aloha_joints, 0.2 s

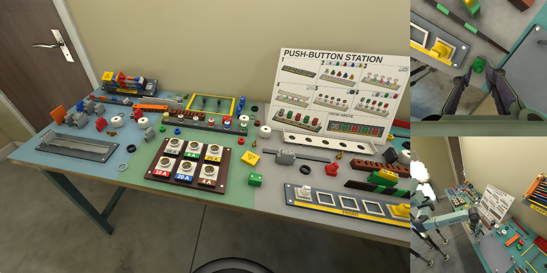R joints 86 104 -88 76 -76 95 -49, 631 -434 52, 0 1 -100, 64 -77 -1, 30. Torso joints 569. Base. Camera 232 31 483, 67 27 -69, 38 -93 0
[1.507, 1.824, -1.541, 1.333, -1.323, 1.659, -0.851, 0.25, 0.569, 0.000, 0.000, 0.000]

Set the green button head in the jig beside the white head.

[1.511, 1.809, -1.552, 1.349, -1.334, 1.643, -0.842, 0.12, 0.569, 0.000, 0.000, 0.000]
